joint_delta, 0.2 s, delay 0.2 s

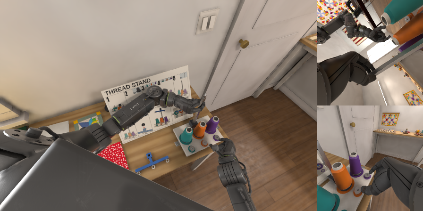R joints -13 21 -28 115 -20 -51 95, 427 -122 105, 38 48 -79, 79 -62 0, 26, tips 13 13 104, 13 65 105, 5 36 62, -8 34 56, -18 33 50. L joints 19 19 -28 81 -65 59 6, 519 0 229, 70 -71 -6, 71 70 -8, 7, tips 12 -29 104, 20 -48 106, 5 -49 105, -9 -36 47, -18 -35 43. Torso joints 882. Base. Head 23 56. Camera 118 28 740, 51 22 -83, 39 -92 0

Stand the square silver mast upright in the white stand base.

R500500500500500500500499t500500500i500500500m500500500r500500500l500500500 L499493500480503507481493t501485495i499507497m500508496r500500500l500500500 B500500500
